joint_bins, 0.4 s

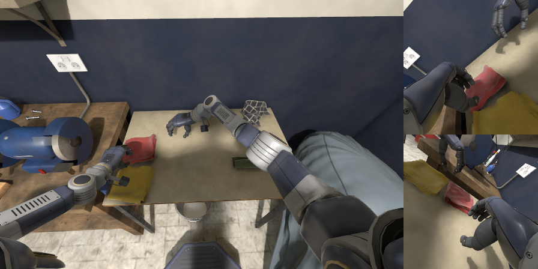R joints -6 65 -56 18 105 -62 -86, 618 85 904, 1 26 -96, 7 96 26, 50, tips 15 14 124, 21 79 125, 4 79 125, -12 80 122, -28 82 109. L joints 84 70 -128 102 151 23 -79, 497 297 898, 42 -5 -91, -90 12 -42, 26, tips 15 -27 124, 21 -67 125, 4 -67 125, -12 -68 122, -28 -70 109. Torso joints 647. Base. Head -3 50. Camera 111 -2 1504, 64 -4 -77, -5 -100 0

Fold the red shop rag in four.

196 103 96 225 100 169 205 133 128 128 128 128 128 128 128 128 128 128 128 128 128 128 128 128 128 128 128 128 128 128 70 128 128 128 128 128 128 128 128 128 128 128 128 128 128 128 127 128 128 128 128 128
